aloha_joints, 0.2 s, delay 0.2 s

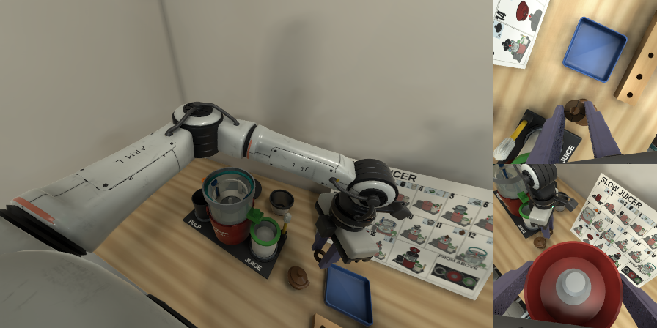R joints 96 97 -42 136 -54 90 -169, 296 -275 409, 44 36 -82, 64 -77 0, 123. L joints 92 4 -99 91 -87 82 29, 400 -45 136, -1 1 -100, -84 -55 0, 31. Torso joints 364. Base. Camera 147 39 584, 70 35 -62, 45 -89 0
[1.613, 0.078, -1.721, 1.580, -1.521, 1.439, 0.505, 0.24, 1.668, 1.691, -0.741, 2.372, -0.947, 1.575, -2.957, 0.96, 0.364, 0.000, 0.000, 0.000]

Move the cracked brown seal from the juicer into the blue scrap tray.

[1.481, -0.176, -1.789, 1.273, -1.599, 1.357, 0.411, 0.20, 1.668, 1.693, -0.741, 2.371, -0.945, 1.574, -2.959, 0.88, 0.364, 0.000, 0.000, 0.000]
